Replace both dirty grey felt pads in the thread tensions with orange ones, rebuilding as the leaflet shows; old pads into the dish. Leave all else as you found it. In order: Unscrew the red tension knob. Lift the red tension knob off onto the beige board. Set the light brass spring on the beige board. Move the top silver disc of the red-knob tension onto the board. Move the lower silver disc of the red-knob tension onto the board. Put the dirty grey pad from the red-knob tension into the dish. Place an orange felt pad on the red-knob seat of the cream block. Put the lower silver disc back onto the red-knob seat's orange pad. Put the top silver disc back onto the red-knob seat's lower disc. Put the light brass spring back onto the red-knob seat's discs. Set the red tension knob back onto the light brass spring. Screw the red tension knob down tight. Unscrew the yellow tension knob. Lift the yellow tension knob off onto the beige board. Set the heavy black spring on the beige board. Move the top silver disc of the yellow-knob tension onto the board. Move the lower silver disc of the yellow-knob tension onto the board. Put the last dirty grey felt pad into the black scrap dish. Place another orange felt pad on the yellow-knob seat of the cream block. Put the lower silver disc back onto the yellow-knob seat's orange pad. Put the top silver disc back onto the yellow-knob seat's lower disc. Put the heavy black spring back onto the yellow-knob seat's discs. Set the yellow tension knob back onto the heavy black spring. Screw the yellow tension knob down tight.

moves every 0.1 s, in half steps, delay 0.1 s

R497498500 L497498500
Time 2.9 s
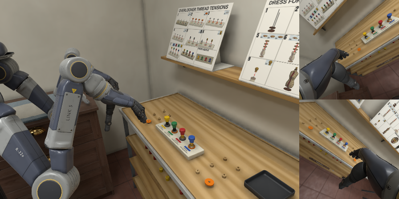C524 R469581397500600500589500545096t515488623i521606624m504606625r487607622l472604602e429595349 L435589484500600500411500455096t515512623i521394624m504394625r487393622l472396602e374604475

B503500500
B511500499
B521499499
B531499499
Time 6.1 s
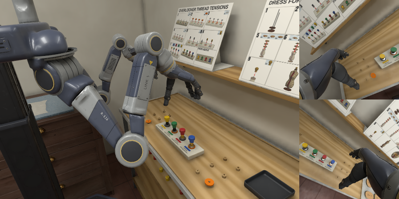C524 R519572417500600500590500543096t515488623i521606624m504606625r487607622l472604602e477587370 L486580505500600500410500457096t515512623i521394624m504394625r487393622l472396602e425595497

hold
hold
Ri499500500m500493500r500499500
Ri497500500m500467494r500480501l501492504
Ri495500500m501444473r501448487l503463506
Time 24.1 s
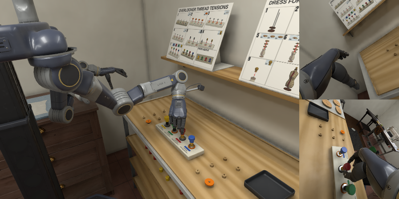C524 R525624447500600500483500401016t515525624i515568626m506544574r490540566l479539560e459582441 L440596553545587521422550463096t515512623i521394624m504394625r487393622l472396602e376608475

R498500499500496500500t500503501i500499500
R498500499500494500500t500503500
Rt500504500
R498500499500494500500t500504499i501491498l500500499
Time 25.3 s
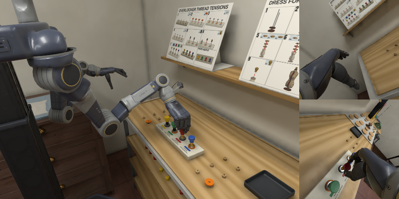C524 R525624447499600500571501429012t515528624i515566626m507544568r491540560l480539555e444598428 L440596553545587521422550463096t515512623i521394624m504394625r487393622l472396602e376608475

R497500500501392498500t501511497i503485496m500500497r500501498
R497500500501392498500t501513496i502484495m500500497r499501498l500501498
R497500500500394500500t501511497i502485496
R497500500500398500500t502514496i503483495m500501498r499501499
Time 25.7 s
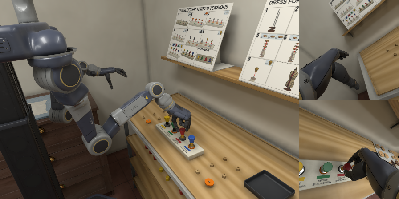C524 R525624447500600500600500505012t515528624i515566626m507544564r490541557l479540552e437606411 L440596553545587521422550463096t515512623i521394624m504394625r487393622l472396602e376608475

R497500500502398501500t502515495i503481494l500501499
R496500502502396501500t502516495r500502499
R496500502502394501500
R496500502500392500500l500501500
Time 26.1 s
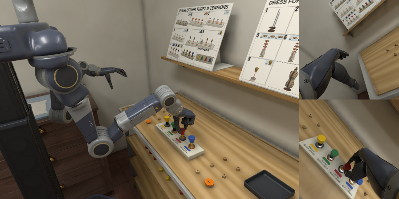C524 R525624447500600500567500574012t515528624i515565626m507545563r490542556l478541551e441606408 L440596553545587521422550463096t515512623i521394624m504394625r487393622l472396602e376608475

R496500502500392500500
R496500502502392501500e587462522
R497500500502390501500
R496500499500392500500
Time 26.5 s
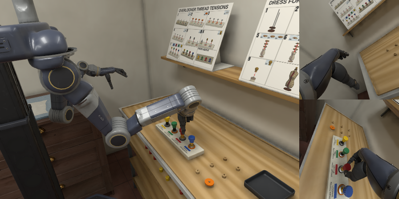C524 R525624447500600500491500600012t514527624i515564625m507545563r490543556l478542551e458600412 L440596553545587521422550463096t515512623i521394624m504394625r487393622l472396602e376608475

R496500499500410500500
R497500497500432500500
R497498500500444500500e544468485
R497498500498446499500e550468464
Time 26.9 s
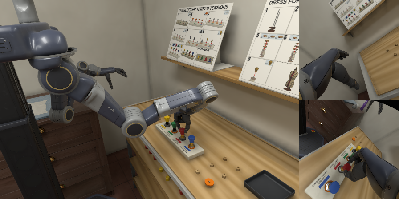C524 R525624447500600500433500574013t515527624i515564625m507545563r490543556l478542551e473591413 L440596553545587521422550463096t515512623i521394624m504394625r487393622l472396602e376608475

R497500500500442500500t501516496i502486496e553462456
R498500499500442500500t501518495i502484495e553454466
R498500496500464500500
R497500497500488500500t501517496i503486496
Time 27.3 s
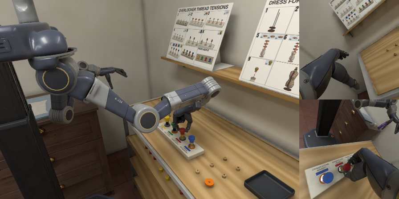C524 R525624447500600500409500540012t515527624i515564625m507545563r490543556l478542551e485582405 L440596553545587521422550463096t515512623i521394624m504394625r487393622l472396602e376608475

Rt501518495i503483494
R498500499
Ri502484495
Rt502514496i502487496
R498500499500502500500t501505499i501495499
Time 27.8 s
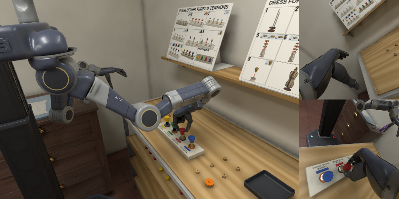C524 R525624447500600500408500538012t515527624i515564625m507545563r490543556l478542551e486581405 L440596553545587521422550463096t515512623i521394624m504394625r487393622l472396602e376608475

R498500499500504500500t500499500i500501500
R498500499500504500500t500498500i500502500
R498500499501508498500t500497500i500503500
R498500499501542498500t500496500i500504500e480526477
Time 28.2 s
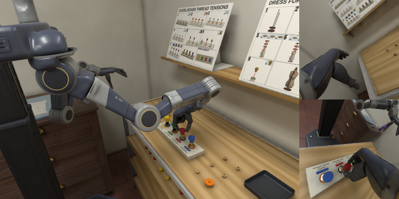C524 R525624447500600500409500541016t515525624i515567625m507545563r490543556l478542551e485582404 L440596553545587521422550463096t515512623i521394624m504394625r487393622l472396602e376608475

R498500499500580500500t500495500i500506500m500499505r500499504l500500502
R497498497500596500500t500497500m500498507l500499503
R497498497500600500500m500499508r500497504l500498503
R497498500500600500500m499500506r500499505l501498505
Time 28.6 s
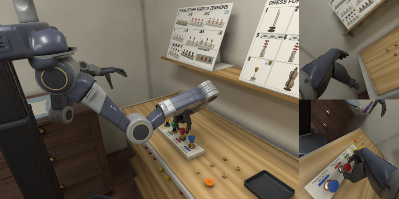C524 R525625447500600500440500580022t514521624i515572625m507544567r490542559l478542553e477591399 L440596553545587521422550463096t515512623i521394624m504394625r487393622l472396602e376608475

R499498502500600500500m499501504r500499505
R499498502500600500500m500500503l500500503
R498500499500600500500i500499500m500500502r500500502l500500502
R498500499501600498500i500499500r500500502
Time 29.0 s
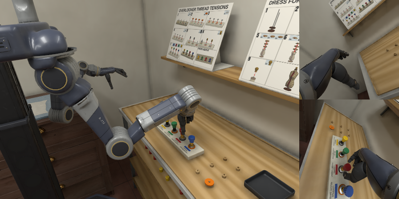C524 R525624447499600500523501597023t514521624i515573626m506543573r490540565l478540558e454604397 L440596553545587521422550463096t515512623i521394624m504394625r487393622l472396602e376608475

R497500500500600500500r500500501
R497498500500598500500l501500501
R497498500498598499500
R499500502498600499500
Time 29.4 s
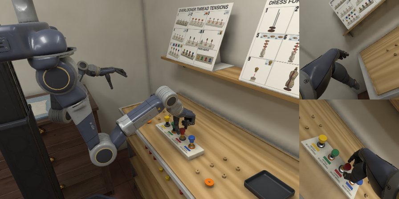C524 R525624447499600500584500555023t514521624i515573626m506543574r490540566l479539559e443607397 L440596553545587521422550463096t515512623i521394624m504394625r487393622l472396602e376608475

R499500502500600500500
R499500502500600500500
R499500502497600500500
R499500502497600500500
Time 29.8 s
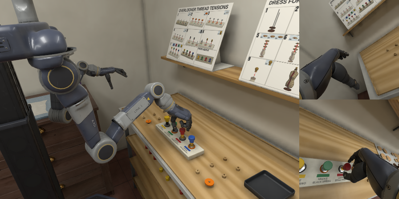C524 R525624447500600501600500491023t514521624i515573626m506543574r490540566l479539559e445607401 L440596553545587521422550463096t515512623i521394624m504394625r487393622l472396602e376608475

R499500502499602502500
R497498500499602502500
R497498500499598502500
R498498499499582502500e533458568
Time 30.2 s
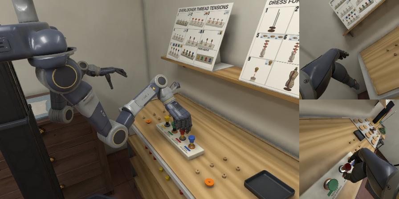C524 R525624447501600501564500423023t514521624i515573626m506543574r490540566l479539559e455600415 L440596553545587521422550463096t515512623i521394624m504394625r487393622l472396602e376608475

R498496499499564502500e508460573
R498498499500556500500e493456579
R497500500502554501500e497450574
R497500500502554501500e508444567
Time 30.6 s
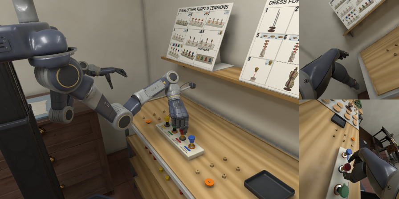C524 R525624447501600500515500401023t514521624i515573626m506543574r490540566l479539559e457591431 L440596553545587521422550463096t515512623i521394624m504394625r487393622l472396602e376608475

R498498499499550502500e512444553
R498500499499528502500
hold
hold
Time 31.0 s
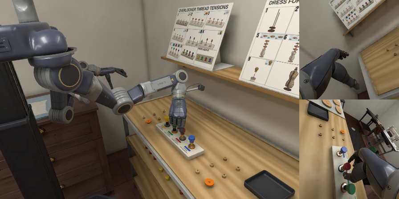C524 R525624447500600500482500402023t514521624i515573626m506543574r490540566l479539559e459581442 L440596553545587521422550463096t515512623i521394624m504394625r487393622l472396602e376608475

hold
hold
hold
R500498494
hold
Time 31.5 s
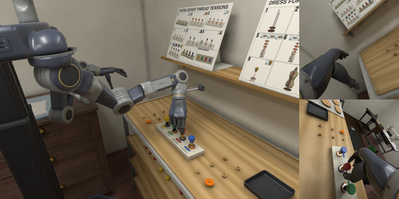C524 R525624447499600500482500402023t514521624i515573626m506543574r490540566l479539559e459581442 L440596553545587521422550463096t515512623i521394624m504394625r487393622l472396602e376608475

hold
R498500499
hold
Rt501505500i500495500
R498498499501498498500
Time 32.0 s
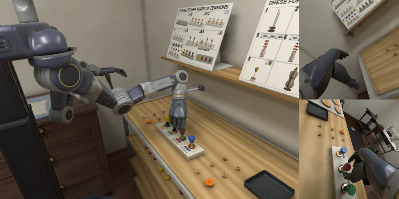C524 R525625447499600500482500402022t514521624i515573626m506543574r490540566l479539559e459581442 L440596553545587521422550463096t515512623i521394624m504394625r487393622l472396602e376608475

R498498499501496498500i500494500e492498506
R498498499500496500500t500504500i500494500e491494511
R498498499500496500500i500494500e493496508
R500500497500494500500t500503500i500499499
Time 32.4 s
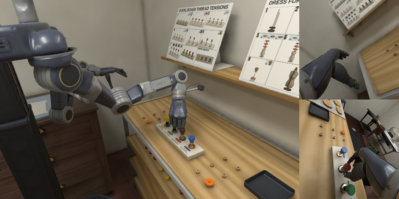C524 R525624447500600500485500401014t515526624i515567626m506543574r490540566l479539559e457581443 L440596553545587521422550463096t515512623i521394624m504394625r487393622l472396602e376608475

Rt500503499i500494498
R498500499500496500500t501510498i502488497m500500497r500500498l500500498
R498498499500492500500t501516496i502482495r500500497
R498498499500482500500t501516496i503482495m500500497l501500497
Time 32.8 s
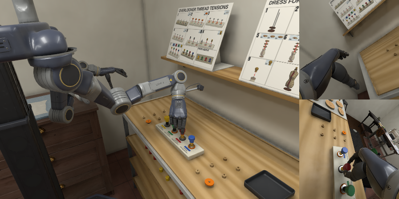C524 R525624447500600500488500401013t515527624i515565625m506543573r490540565l479539558e457582443 L440596553545587521422550463096t515512623i521394624m504394625r487393622l472396602e376608475

R498498499500466500500t501517495i503482494m500500497r500500497
R498498499500440500500m500500497r500500497l501500498
R498500499501418498500m500500497l500500498
R498500499501404498500m500500497r500500497l500500498
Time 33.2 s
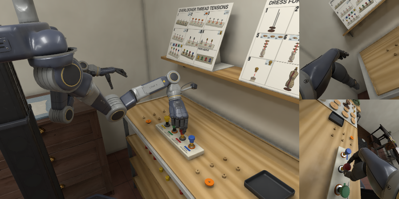C524 R525624447500600500532500405012t516528624i516565626m506544569r490540561l479540555e448591437 L440596553545587521422550463096t515512623i521394624m504394625r487393622l472396602e376608475

R498500499500396500500
R498500499500392500500m500500497r500501497l500501498
R498500499500392500500
R498500499500392500500m500500497r500501498l500501498
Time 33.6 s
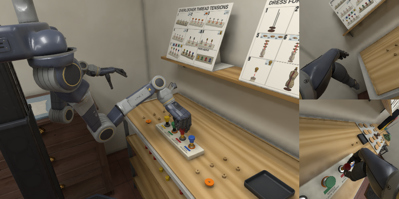C524 R525624447500600500591500458012t516528624i516565626m506544565r490540558l479540553e438603420 L440596553545587521422550463096t515512623i521394624m504394625r487393622l472396602e376608475

R497500497500394500500
R496500499500396500500
R497500497502396501500m500501499r499501499l500501499
R497500497502396501500
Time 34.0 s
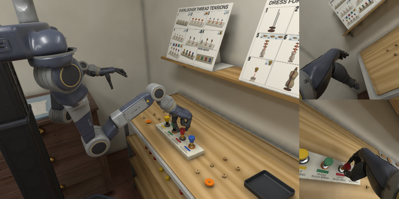C524 R525624447500600499593500537011t516528624i515566626m506544563r490541557l478541552e437607409 L440596553545587521422550463096t515512623i521394624m504394625r487393622l472396602e376608475

R497500497502398501500
R497502497502396501500r500502499
R497502497502392501500
R497500497500390503500
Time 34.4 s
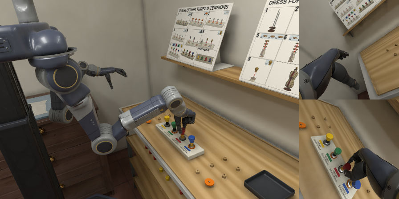C524 R525624447501600500547500588012t515528624i515565626m506545563r490542556l478542551e444605410 L440596553545587521422550463096t515512623i521394624m504394625r487393622l472396602e376608475

R497500497500392503500
R497500497500392500500
R497500497500396500500e582450510
R497500497500418500500
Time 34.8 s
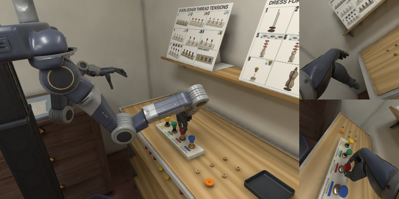C524 R525624447501600500466500594012t515528624i515565625m506545563r490543556l478542551e464597413 L440596553545587521422550463096t515512623i521394624m504394625r487393622l472396602e376608475

R497500497500440500500
R498498499500450500500e542474476
R498500499500454500500e546476455
R497500497500450500500e549468452
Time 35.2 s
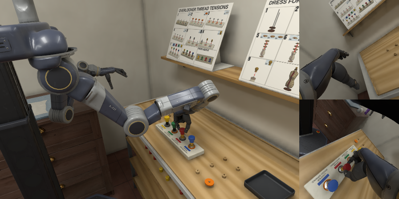C524 R525624447500600500424500565012t515528624i516565625m506545563r490543556l478542551e478588409 L440596553545587521422550463096t515512623i521394624m504394625r487393622l472396602e376608475

R497500497500444500500e554456462
R498500499500454500500e542460476
R498500499
hold
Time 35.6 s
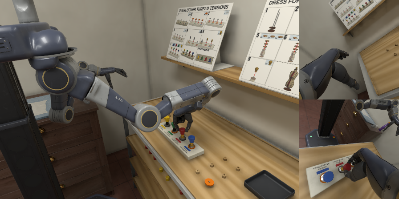C524 R525624447500600500408500539012t514528624i516565625m506545563r490543556l478542551e486581404 L440596553545587521422550463096t515512623i521394624m504394625r487393622l472396602e376608475

hold
R498498499500500500500
hold
hold
Rt504517496
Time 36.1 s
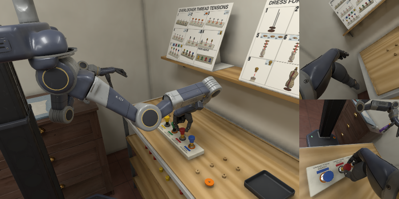C524 R525624447499600500407499538012t514528624i515565625m506545563r490543556l478542551e486581404 L440596553545587521422550463096t515512623i521394624m504394625r487393622l472396602e376608475

Rt502510498i501489497
R498500499500504497500t500502500i500498500
R498500499500506497500t500499500i500501500
R498500499501506498500t500498500i500502500
R498500499500520500500t501497500i501503500
R499500502500558500500t501495500i501506500m500500502r500499501l500499501
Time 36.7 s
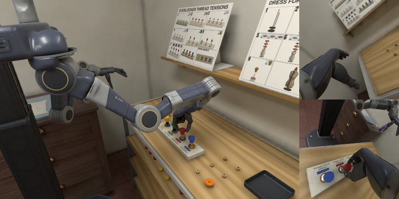C524 R525624446500600500409500540015t513526624i515567626m506545563r490543556l478542551e486582403 L440596553545587521422550463096t515512623i521394624m504394625r487393622l472396602e376608475

R499500502501590498500t501496500i500505500m500499506r500499502l500500503
R498498499501600498500r500498506l500499503
R498498499500600500500m500500506r500499504l501498506
R498498499500600500500m500500506r500497504
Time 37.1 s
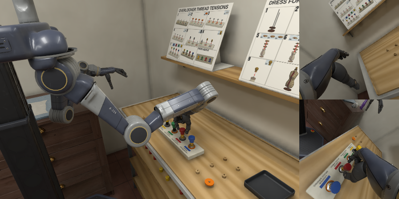C524 R525624446500600500455500589022t514521624i515572626m506544568r490541560l478541554e471596398 L440596553545587521422550463096t515512623i521394624m504394625r487393622l472396602e376608475

R498498499500600500500r500498504l500500503
R497498500500600500500m500500502l500500502
R499500502500598500500m500500501
R497500500500598500500m500500501r500501501
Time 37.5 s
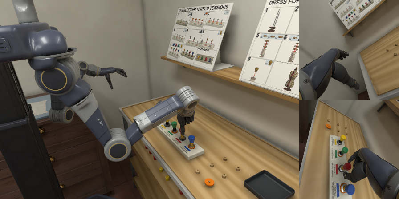C524 R525624446500600500530500595022t515521624i515573626m506544573r490539564l478540558e453605397 L440596553545587521422550463096t515512623i521394624m504394625r487393622l472396602e376608475

R497500500500600500500r500501501l501500501
R499498502498600499500r500501501
R499498502498600499500
R499500502500600500500r500500501
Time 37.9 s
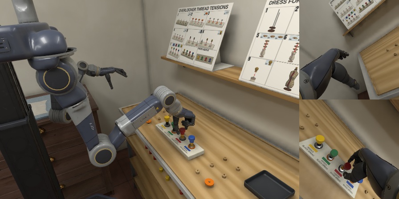C524 R525624446500600500588500548022t515521624i515573626m506543574r490540565l479539559e443608397 L440596553545587521422550463096t515512623i521394624m504394625r487393622l472396602e376608475

R499502502500600500500
R499500502497600500500
R499498502497600500500
R499498502499600502500
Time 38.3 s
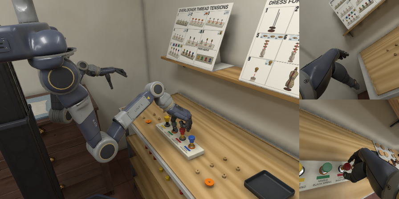C524 R525624446500600501599500483022t515521624i515573626m506543574r490540566l479539560e446606402 L440596553545587521422550463096t515512623i521394624m504394625r487393622l472396602e376608475

R498500499499600502500
R498500499499602502500
R497498500499594502500
R498496499499574502500e521458574
